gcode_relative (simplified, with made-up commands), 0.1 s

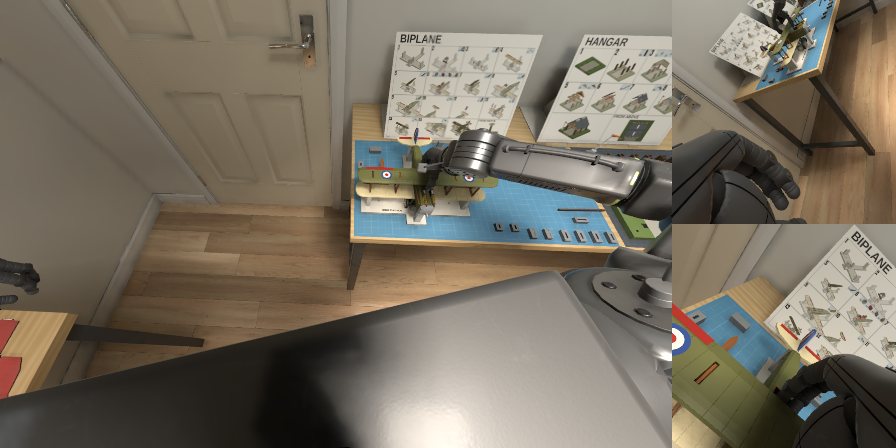R 460 -331 929, -1 0 -100, 96 -27 -1, 51, tips 12 8 105, 20 71 105, 5 71 106, -8 33 50, -18 33 45. L 302 448 1043, 0 0 -100, -50 87 0, 14, tips 12 -26 104, 20 -53 105, 5 -53 105, -8 -34 55, -18 -33 50. Base. Head -12 62. Camera 115 -14 1424, 46 -10 -88, -22 -98 0

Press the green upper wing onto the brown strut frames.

T1 G91 G1 X0.1 Y1.0 Z7.3 A0.0 B0.0 C0.6 S55.1
T1 M100 (index) 0.0 2.3 0.0
T1 M100 (middle) 0.0 2.3 0.0
T2 G91 G1 X0.0 Y0.0 Z0.0 A0.0 B0.0 C0.0 S13.5
